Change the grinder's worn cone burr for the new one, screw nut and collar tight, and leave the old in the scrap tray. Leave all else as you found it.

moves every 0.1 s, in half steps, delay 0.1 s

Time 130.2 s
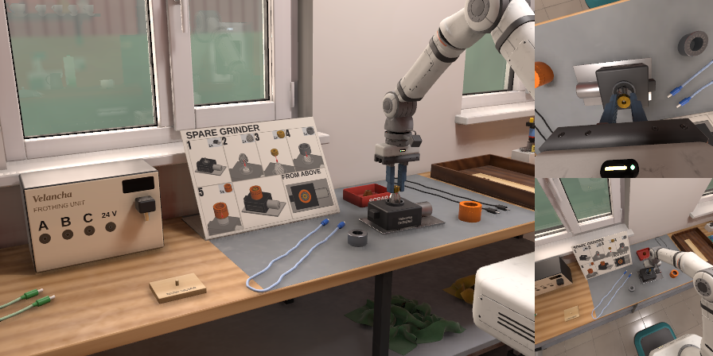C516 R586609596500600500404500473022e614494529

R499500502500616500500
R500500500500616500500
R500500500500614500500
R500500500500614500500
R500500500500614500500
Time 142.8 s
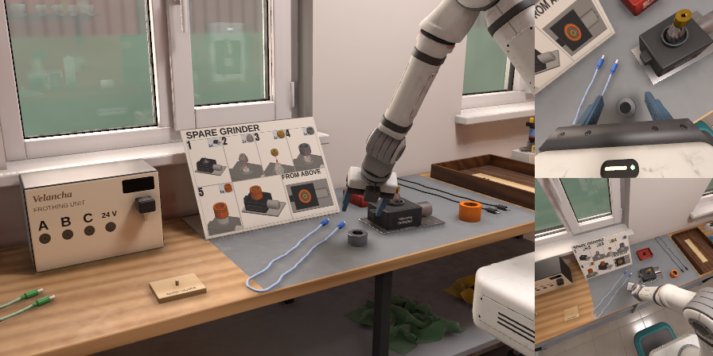C516 R556614566487582556599509510074e597485503

R489530491511468483500
R497522495506484492500
R498512499
hold
hold
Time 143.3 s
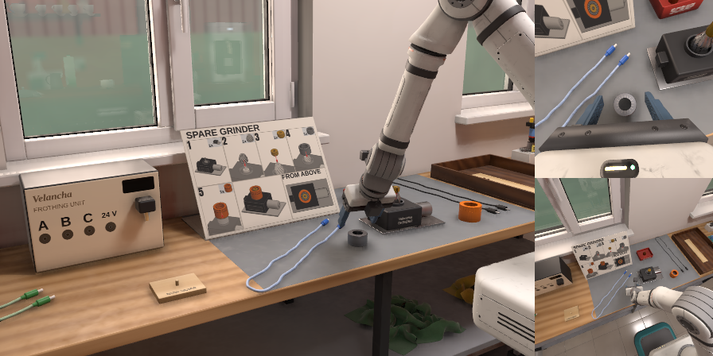C516 R554619565484580558597500526074e593488505

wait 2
R502502501
R502506501
R500514500
R500520500
R500528500
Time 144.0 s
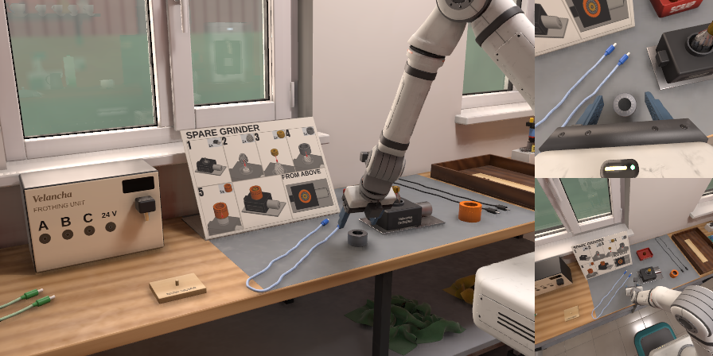C516 R554621565484580558597500526074e592490506

R500532500
R500530500
R500524500
R500516500
R501510498
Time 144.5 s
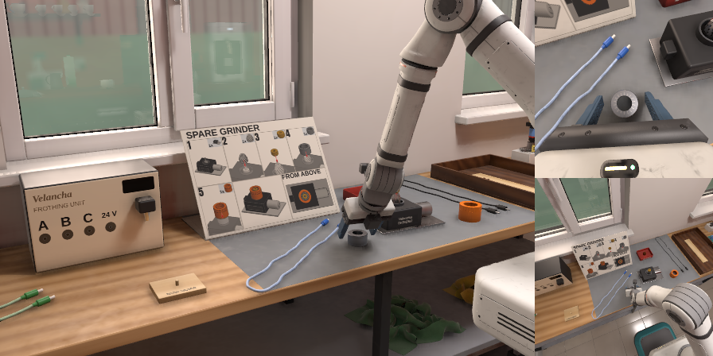C516 R554627565484580558597500526074e588494509

hold
hold
R500500500
R500500500500500500463
hold
hold
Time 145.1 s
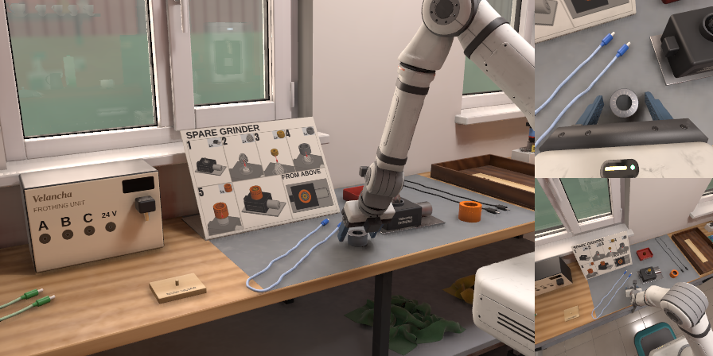C516 R554629565484580558597500526074e588495510

hold
hold
hold
hold
hold
